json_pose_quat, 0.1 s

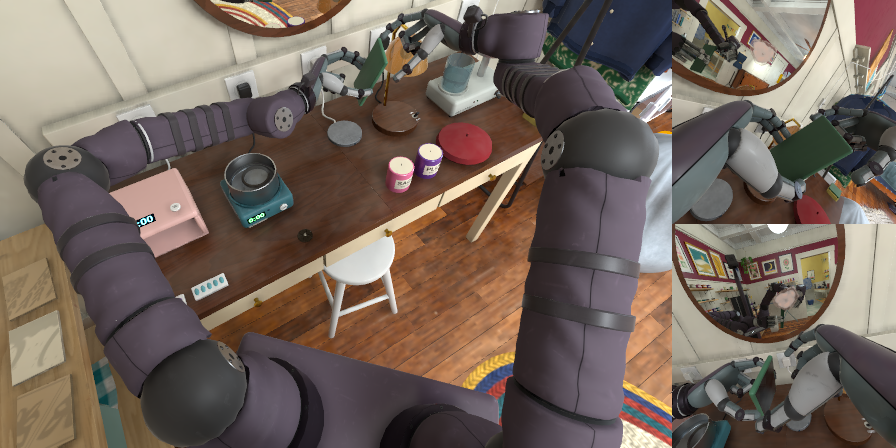R 768 76 346, -21 77 -60, 87 43 25, 68, tips 15 -15 140, 15 100 140, 6 35 80, -9 32 71, -22 32 62. L 756 134 291, 48 -84 -26, -87 -42 -25, 64, tips 14 -2 140, 24 -80 141, 6 -81 140, -9 -37 57, -23 -36 52. Camera 42 18 779, 53 13 -84, 24 -97 0
{"right": {"position": [0.768, 0.076, 0.346], "rotation": [0.309, -0.426, -0.786, -0.324], "gripper": 0.068, "thumb": [0.015, -0.015, 0.140], "index": [0.015, 0.100, 0.140], "middle": [0.006, 0.035, 0.080], "ring": [-0.009, 0.032, 0.071], "little": [-0.022, 0.032, 0.062]}, "left": {"position": [0.756, 0.134, 0.291], "rotation": [0.235, 0.629, -0.483, 0.562], "gripper": 0.064, "thumb": [0.014, -0.002, 0.140], "index": [0.024, -0.080, 0.141], "middle": [0.006, -0.081, 0.140], "ring": [-0.009, -0.037, 0.057], "little": [-0.023, -0.036, 0.052]}}

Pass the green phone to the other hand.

{"right": {"position": [0.763, 0.098, 0.323], "rotation": [0.337, -0.418, -0.776, -0.330], "gripper": 0.062, "thumb": [0.015, -0.011, 0.140], "index": [0.015, 0.094, 0.140]}, "left": {"gripper": 0.049, "thumb": [0.017, -0.030, 0.137], "index": [0.023, -0.065, 0.138], "middle": [0.006, -0.067, 0.137]}}
